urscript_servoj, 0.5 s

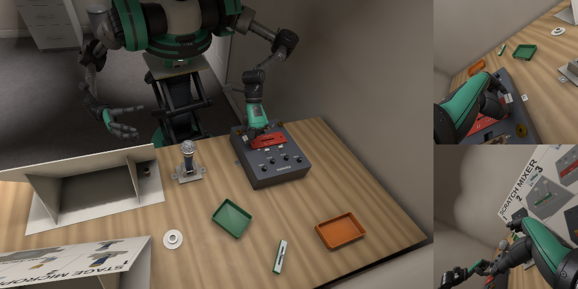R joints -37 26 32 128 142 -32 -3, 393 -299 213, 45 88 16, 89 -46 0, 96, tips 15 -12 123, 21 106 124, 4 106 125, -13 107 122, -28 104 102. L joints 82 41 -81 106 48 -67 63, 552 51 120, -1 -12 -99, -99 16 -1, 9, tips 15 -30 124, 16 -63 125, 7 -45 63, -10 -42 56, -22 -42 51. Torso joints 219. Base. Camera 983 -368 744, -54 36 -76, 48 88 8
servoj([-0.6439, 0.4568, 0.5637, 2.2260, 2.4701, -0.5610, -0.0596]) # right
rq_move(0) # right
set_thumb([0.015, -0.012, 0.123]) # right
set_index([0.021, 0.106, 0.124]) # right
set_middle([0.004, 0.106, 0.125]) # right
set_ring([-0.013, 0.107, 0.122]) # right
set_little([-0.028, 0.104, 0.102]) # right
servoj([1.4242, 0.7076, -1.4057, 1.8538, 0.8343, -1.1610, 1.1069]) # left
rq_move(231) # left
set_thumb([0.015, -0.030, 0.124]) # left
set_index([0.016, -0.063, 0.125]) # left
set_middle([0.007, -0.045, 0.063]) # left
set_ring([-0.010, -0.042, 0.056]) # left
set_little([-0.022, -0.042, 0.051]) # left
set_torso([0.219])
set_base([0.000, 0.000, 0.0000])

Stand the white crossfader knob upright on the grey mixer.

servoj([-0.6432, 0.4568, 0.5629, 2.2241, 2.4702, -0.5617, -0.0602]) # right
servoj([1.2364, 0.8812, -1.2858, 1.8227, 1.0974, -0.7210, 1.0017]) # left
rq_move(255) # left
set_thumb([0.016, -0.047, 0.119]) # left
set_index([0.018, -0.046, 0.119]) # left
set_ring([-0.011, -0.042, 0.056]) # left
set_little([-0.021, -0.041, 0.051]) # left
